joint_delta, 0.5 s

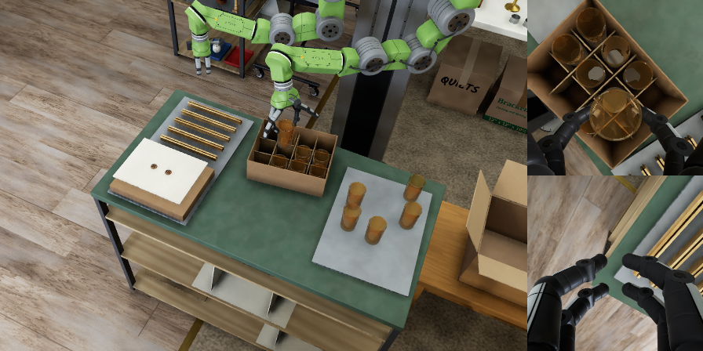R joints 66 -4 67 45 128 138 26, 268 -616 147, 0 0 -100, 81 59 0, 15, tips 19 -15 146, 18 15 147, -18 15 146, -18 -15 147. L joints -53 24 58 21 33 -138 -116, 465 -170 215, 20 27 -94, 81 -59 0, 126, tips 18 98 131, 18 -104 128, -18 -33 148, -18 35 149. Torso joints 778. Base. Camera 1588 208 1482, -56 -23 -79, -42 91 3

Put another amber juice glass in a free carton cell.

R500500500500500500500499t500500500i500500500m500501500r500500500 L502487451527464563467500t500500500m500515497r500485498 B500500500
